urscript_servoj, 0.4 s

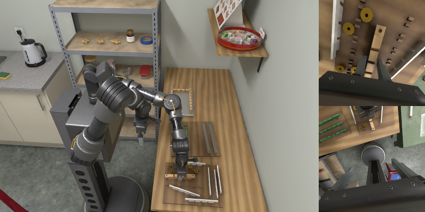R joints 154 2 -115 134 -29 32 -134, 289 -40 332, 0 0 -100, 0 -100 0, 110. L joints 89 -15 -116 68 -66 8 2, 500 -72 32, 0 0 -100, 12 -99 0, 31. Torso joints 742. Base. Camera 482 -855 1268, -10 75 -66, 99 12 -1
servoj([2.6881, 0.0293, -2.0123, 2.3468, -0.4998, 0.5554, -2.3377]) # right
rq_move(0) # right
servoj([1.5533, -0.2645, -2.0243, 1.1928, -1.1434, 0.1444, 0.0389]) # left
rq_move(184) # left
set_torso([0.742])
set_base([0.000, 0.000, 0.0000])

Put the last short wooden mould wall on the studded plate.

servoj([1.5532, -0.2649, -2.0237, 1.1934, -1.1438, 0.1433, 0.0396]) # left
rq_move(255) # left
set_base([0.000, 0.000, -0.0003])
